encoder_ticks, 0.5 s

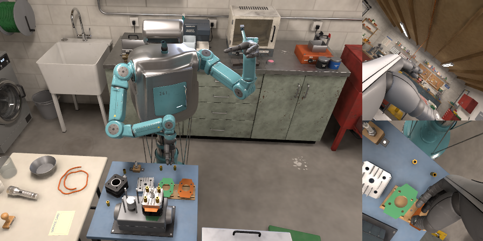R joints 43 24 -67 113 30 -101 -77, 406 -116 920, 71 -34 -62, -49 40 -77, 17, tips 15 31 124, 21 63 125, 4 63 125. L joints 75 22 -4 108 56 -69 85, 512 151 1552, 27 -96 5, -92 -28 -27, 96, tips 15 12 123, 21 -106 124, 4 -106 125. Torso joints 393. Base. Camera 1383 -418 2015, -73 28 -62, 36 93 0
2534,2320,1283,3339,2393,904,1170,17,15,31,124,21,63,125,4,63,125,2897,2298,1997,3272,2681,1268,3020,96,15,12,123,21,-106,124,4,-106,125,393,0,0,2048

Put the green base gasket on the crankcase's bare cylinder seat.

2523,2293,1286,3326,2461,845,1126,17,15,31,124,21,64,126,4,63,125,2898,2298,1997,3272,2681,1268,3020,96,15,12,123,21,-106,124,4,-106,125,393,0,0,2048
